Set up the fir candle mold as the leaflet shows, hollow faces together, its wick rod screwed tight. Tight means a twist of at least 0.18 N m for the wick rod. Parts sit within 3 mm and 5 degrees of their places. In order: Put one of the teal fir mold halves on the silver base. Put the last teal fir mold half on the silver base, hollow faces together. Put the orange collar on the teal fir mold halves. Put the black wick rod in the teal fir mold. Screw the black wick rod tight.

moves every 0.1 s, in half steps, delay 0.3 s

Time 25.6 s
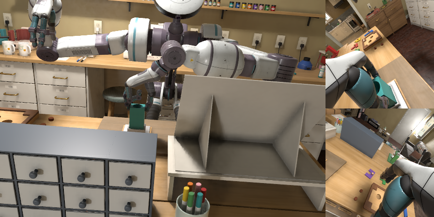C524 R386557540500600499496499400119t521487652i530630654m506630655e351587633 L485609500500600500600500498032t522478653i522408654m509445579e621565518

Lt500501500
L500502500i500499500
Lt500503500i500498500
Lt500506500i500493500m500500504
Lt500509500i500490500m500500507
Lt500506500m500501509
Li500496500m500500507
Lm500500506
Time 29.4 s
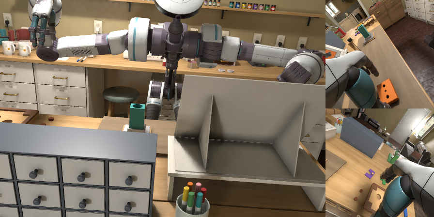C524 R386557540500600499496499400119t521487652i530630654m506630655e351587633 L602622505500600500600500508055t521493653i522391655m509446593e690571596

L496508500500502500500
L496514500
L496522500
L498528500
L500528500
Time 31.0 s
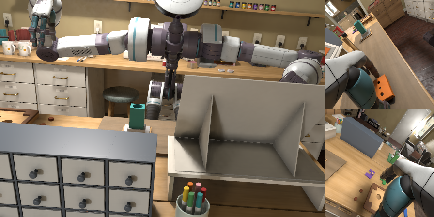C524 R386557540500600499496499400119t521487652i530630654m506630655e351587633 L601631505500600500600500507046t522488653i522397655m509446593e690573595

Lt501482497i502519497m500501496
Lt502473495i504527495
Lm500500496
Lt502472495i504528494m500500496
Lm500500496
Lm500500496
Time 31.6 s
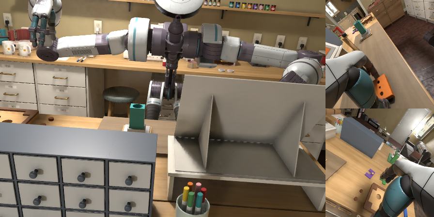C524 R386557540500600499496499400119t521487652i530630654m506630655e351587633 L601631505500600500600500507037t522482653i521403654m509446590e690573595

hold
L498496500i503528495m500500496
L492480500
L478462499m500499497
L444452496500502500500e487490460
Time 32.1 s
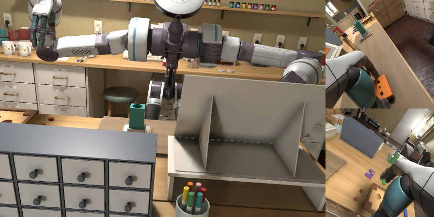C524 R386557540500600499496499400119t521487652i530630654m506630655e351587633 L601631505500600500600500507037t521482653i522404654m509446584e690573595

L412452493e480494439
L394456493500502500500m500499498e470496423
L386462493502502500500e465496415
L382462492500502500500e459494411
L382462492500504502500e451492408
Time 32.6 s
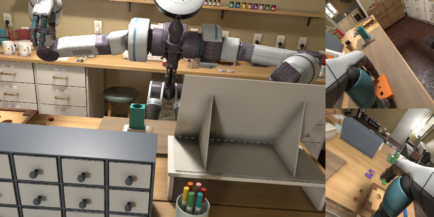C524 R386557540500600499496499400119t521487652i530630654m506630655e351587633 L589621504500600500600500506038t522482653i521403655m509445580e687572587

L382464494e447492410
L382462492e443486412
L382462494498502502500e435484412
L382462492498504502500e427484412
L382462492e423482416
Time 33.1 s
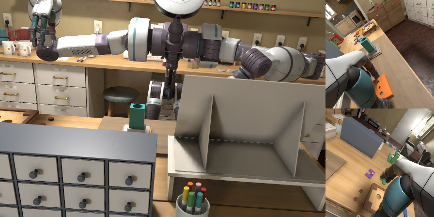C524 R386557540500600499496499400119t521487652i530630654m506630655e351587633 L558611502501600501600499504038t522482653i521403655m509444578e675570563

L384462493500502502500e420478422
L384464495500502502500e414476425
L382464492e412472431
L382462492498502502500e404470435
L384464493498504502500e402472441
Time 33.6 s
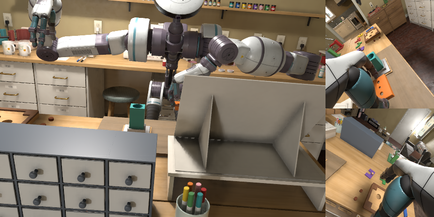C524 R386557540500600499496499400119t521487652i530630654m506630655e351587633 L529602500501600501600499502038t522482653i521403655m509444578e654564539

L394476493e409480451
L408490493e421488462
L436514496e445504474
L464534497498502502500e474514487
L488534498
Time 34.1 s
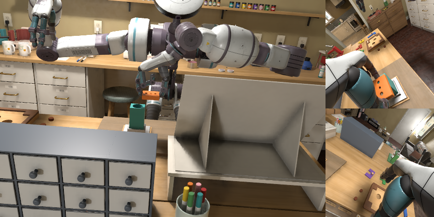C524 R385557540500600499496499400119t521487652i530630654m506630655e351587633 L494592498501600501600499499038t522482653i521403655m509444578e628557521

L500524498
L502512500
hold
hold
hold
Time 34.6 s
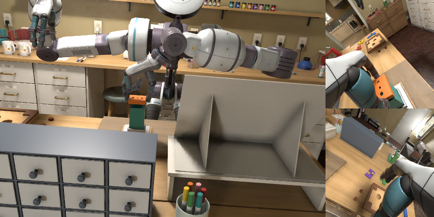C524 R386557540500600499496499400119t521487652i530630654m506630655e351587633 L484597498500600500600500498038t522482653i521403655m509444578e620559518

L502504498
L504510496
L502512498
L500510500
L500508500
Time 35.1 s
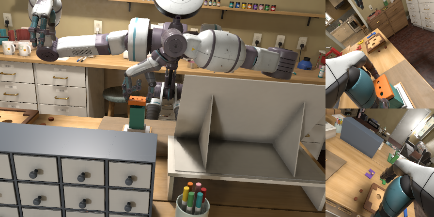C524 R386557540500600499496499400119t521487652i530630654m506630655e351587633 L484599498500600500600500498038t522482653i521403655m509444578e620559518

L500508500
L500508500t501472495
L500508500
L500510500
L500510500
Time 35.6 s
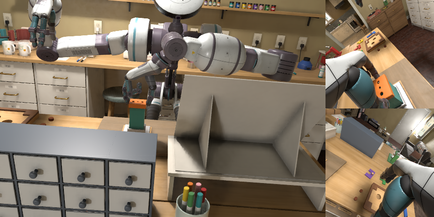C524 R386557540500600499496499400119t521487652i530630654m506630655e351587633 L485601497500600500600500498038t522482653i521403655m509444578e621561518

L500512500
L500510500
L500506500
hold
hold
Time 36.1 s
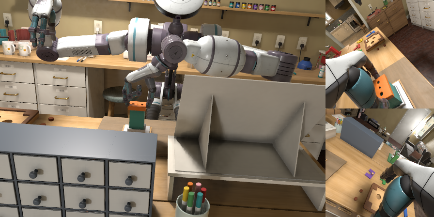C524 R386557540500600499496499400119t521487652i530630654m506630655e351587633 L485604497500600500600500498038t521482653i521403655m509444578e621563518

Lt501486498i502514498
Lt501500500i500501500
Lt500501500i500499500
hold
Lt499500500i500499500
L500502500t500501500
Lt500504500i500495500m500500501
Lt500508500i500491500m500501507
Lt500508500i500490500m500502509
Li501495500m500502509
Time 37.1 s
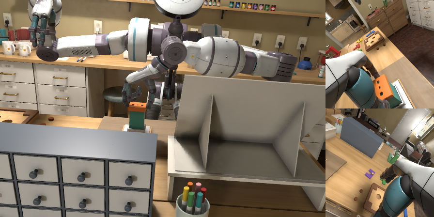C524 R386557540500600499496499400119t521487652i530630654m506630655e351587633 L485605497500600500600500498042t521485653i521401655m509444578e621563518

Lt501502500m500500507
Lm500499505
L502488498m500499504
L506466498
L530452489e522476511
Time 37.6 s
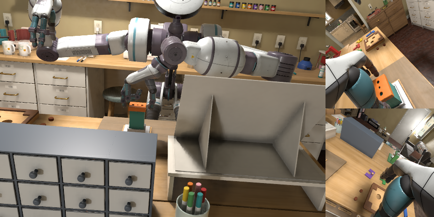C524 R386557540500600499496499400119t521487652i530630654m506630655e351587633 L485605497500600500600500498054t521493653i522391655m509447589e621563518

L567454476e549482523
L597464465e569494534
L613482459e577506540
L613492459e571512540
L603496461e561510538
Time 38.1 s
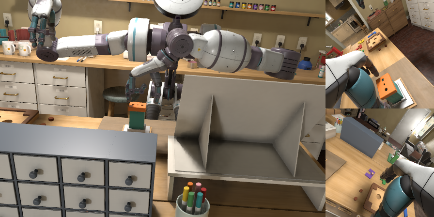C524 R385557540500600499496499400119t521487652i530630654m506630655e351588633 L492596495500600500600500498054t522493653i522391655m509446593e626559520

L585496467e547506531
L569496474500500498500e535504525
L551500482
L532500487
L516502494
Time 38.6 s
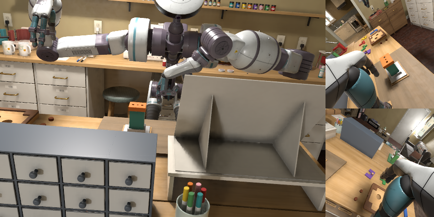C524 R386557540500600499496499400119t521487652i530630654m506630655e351588633 L520593484499600500600501498055t522493653i522391655m509446593e644562531

L506500498
hold
hold
hold
Li500499500m500500501
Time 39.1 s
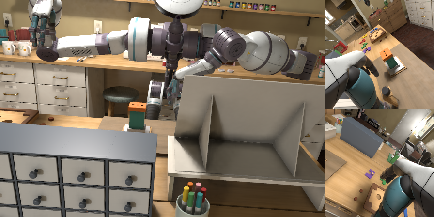C524 R386557540500600499496499400119t521487652i530630654m506630655e351587633 L528593482500600500600500498055t522493653i522391655m509446593e648563534

Lt500505501i502493501m499499514
Lt500512501i506487501m498485539
Lt500514500i509483499m499450556
Lt500515498i507491499m501435545
Li506492498m502447520
Lm502472502
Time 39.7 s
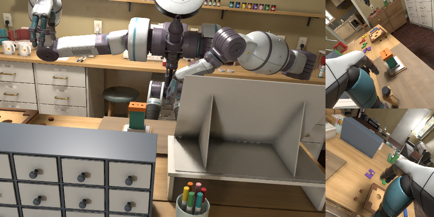C524 R386557540500600499496499400119t521487652i530630654m506630655e351587633 L528593482500600500600500498071t521502654i526381656m507440622e648563534

Lm501485499
Li501499500m500491500
Lt500499500i500504501m500503500
L500504500500502498500t500496501i500509501m500510500
L498508500t500493501i500511501m500513500
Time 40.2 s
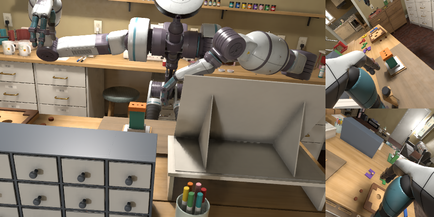C524 R386557540500600499496499400119t521487652i530630654m506630655e351587633 L528593482500600500600500498119t521513652i533370653m509373654e648563534

L498514498t500491501i500510500m500511501
L500518500t500490501i500510500m500511501
L500518500t500489500i500510500m500511500
L500518500t500489500i500511500m500511500
L500520500t500490500i500511500m500511500
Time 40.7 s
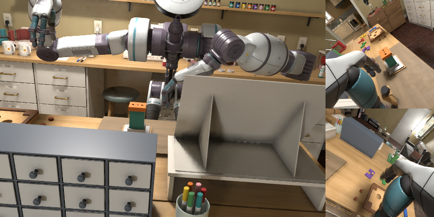C524 R386557540500600499496499400119t521487652i530630654m506630655e351587633 L528595481501600500600499497100t522505653i533384655m509386655e648563533

L500520500t500490500i500511500m500511500
L500516500t500490500i500511500m500511500e500502500
L500512500t500490500i500511500m500511500e500498500
Lt500490500i500510500m500505500
Lt500490500i500505500m500504500
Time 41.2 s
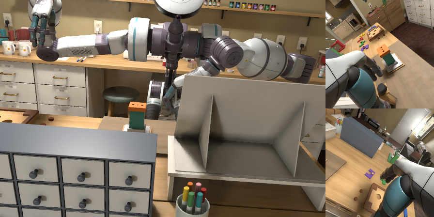C524 R386557540500600499496499400119t521487652i530630654m506630655e351587633 L528600482501600500600499497066t522489654i533401655m509403655e648566533

Lt500490500i500504500m500503500
Lt500489500i500506500m500506500
Lt500489500i500509500m500509500
Lt500489500i500511500m500510500
Lt500489500i500511500m500511500
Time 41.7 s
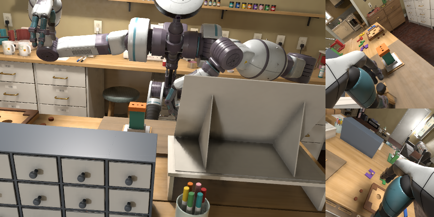C524 R386557540500600499496499400119t521487652i530630654m506630655e351587633 L528601482501600500600499497041t522473654i533412655m509413655e648566534

Lt500490500i500506500m500506500
Lt500498499i500503499m500502499
L502502500t501488496i499507498m500506497
Lt502480492i498511496m499510495
Lt502478492i498512496m499510495
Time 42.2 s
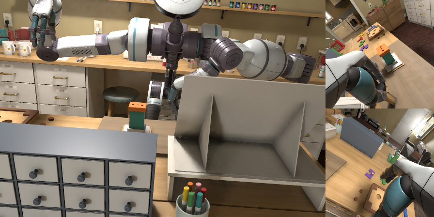C524 R386557540500600499496499400119t521487652i530630654m506630655e351587633 L528601482501600500600499497018t522462655i534424656m509424656e648566534

Lm499511495
Lt503477492i498513495m500511495
Lt503476492i498514495m500512495
hold
Lt503475491
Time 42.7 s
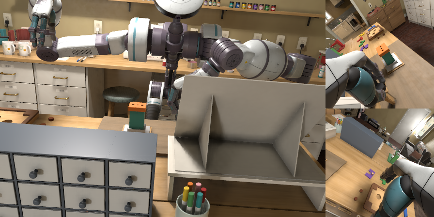C524 R386557540500600499496499400119t521487652i530630654m506630655e351587633 L528602482501600500600499497015t521460653i534424655m508425654e648566534

L500494500t503476491
L500480500
L500462500
L500444500
L500428500502500500500e492464496
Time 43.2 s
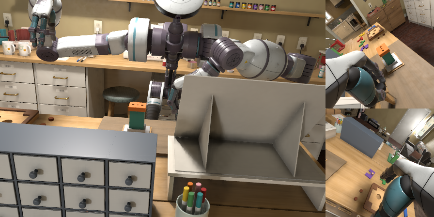C524 R386557540500600499496499400119t521487652i530630654m506630655e351587633 L528601482501600500600499497015t522460653i535425655m509425654e648566534

L500410500e490454496
L498398502e482452491
L490394504e476448489
L468408511e464448483
L429444526502500500500e453460475
